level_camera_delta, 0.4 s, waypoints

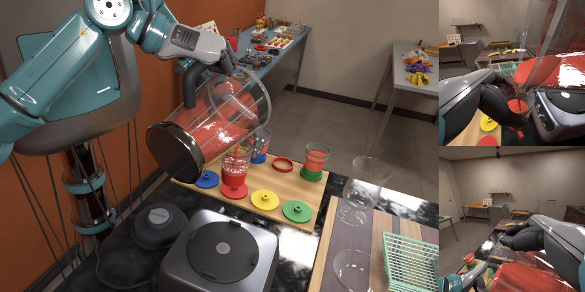R 23 201 545, 47 71 53, 84 -18 -51, 0, tips 45 54 117, 21 40 67, 5 40 65. L 63 409 590, -13 79 -60, -98 0 21, 66, tips 15 -6 124, 21 -88 126, 4 -86 125. Base. Camera 651, 3 56 83, 100 -5 0

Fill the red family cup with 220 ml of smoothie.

R498498499497500502500t480515494i500503497m500502497 L500499500500502499485t501482499i500513500m500507499 B500500500
